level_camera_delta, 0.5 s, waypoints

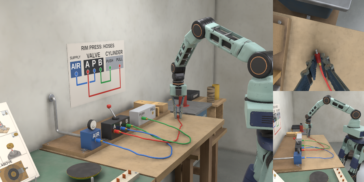R 233 490 1802, 0 100 1, 100 0 -7, 14. Base. Camera 511, 0 19 98, 100 2 0

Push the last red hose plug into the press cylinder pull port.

R496474498500493500493
